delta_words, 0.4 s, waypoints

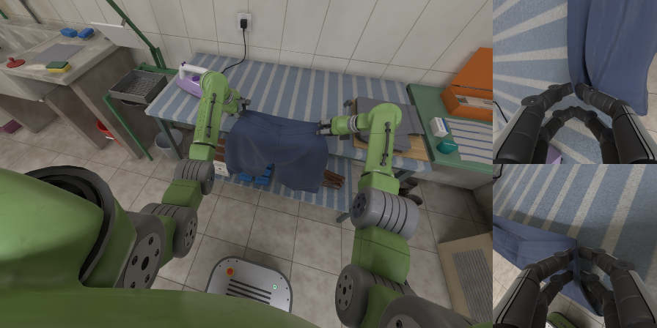R 315 571 554, -37 74 55, 93 33 18, 0, tips 17 -4 148, 18 12 147, -18 7 148, -18 -9 148. L -31 565 671, 30 82 49, -25 56 -79, 0, tips 19 7 147, 18 -7 148, -18 -4 147, -18 5 147. Base. Camera 1443, 0 83 55, 100 0 0

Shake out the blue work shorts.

R up 1 near 1t501533477i500456469m500455465r500545465 L up 1 near 1 tipaway 0t499466478i500546464m500543465r500457466 B518500500
